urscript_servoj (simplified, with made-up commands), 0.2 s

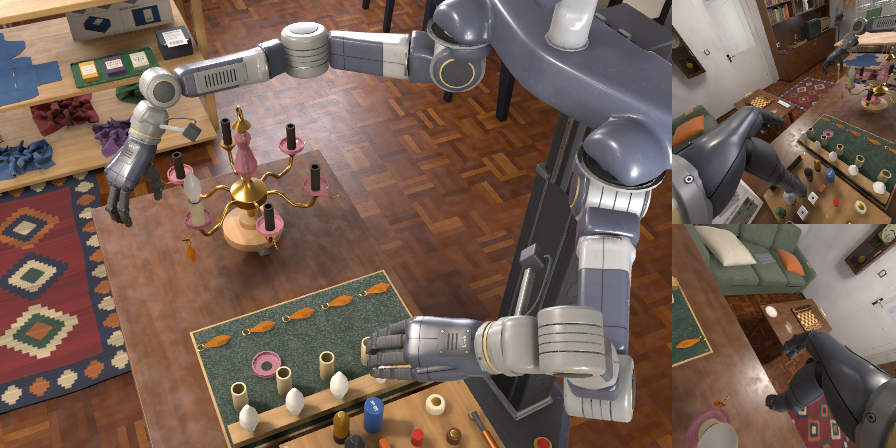R joints 35 87 -81 34 100 -60 -33, 714 -319 244, 0 0 -100, 89 45 0, 70, tips 15 5 125, 24 89 126, 6 89 125, -10 40 66, -21 39 59. L joints 50 71 -19 79 84 -111 -6, 487 309 432, -7 -41 -91, -85 50 -16, 96, tips 15 12 123, 21 -106 124, 4 -106 125, -13 -107 122, -28 -104 102. Torso joints 646. Base. Camera 830 738 1217, -32 -62 -72, -89 45 0
right: servoj([0.6068, 1.5126, -1.4187, 0.5911, 1.7485, -1.0417, -0.5827])
right: rq_move(70)
right: set_thumb([0.015, 0.005, 0.125])
right: set_index([0.024, 0.089, 0.126])
right: set_middle([0.006, 0.089, 0.125])
right: set_ring([-0.010, 0.040, 0.066])
right: set_little([-0.021, 0.039, 0.059])
left: servoj([0.8791, 1.2342, -0.3335, 1.3845, 1.4733, -1.9403, -0.1096])
left: rq_move(0)
left: set_thumb([0.015, 0.012, 0.123])
left: set_index([0.021, -0.106, 0.124])
left: set_middle([0.004, -0.106, 0.125])
left: set_ring([-0.013, -0.107, 0.122])
left: set_little([-0.028, -0.104, 0.102])
set_torso([0.646])
set_base([0.000, 0.000, 0.0000])

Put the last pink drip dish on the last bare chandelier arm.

right: servoj([0.5347, 1.4977, -1.4561, 0.6413, 1.6612, -0.9608, -0.3914])
right: rq_move(69)
right: set_index([0.024, 0.090, 0.126])
left: servoj([0.8789, 1.2350, -0.3325, 1.3855, 1.4745, -1.9411, -0.1077])
set_base([0.000, 0.000, 0.0002])
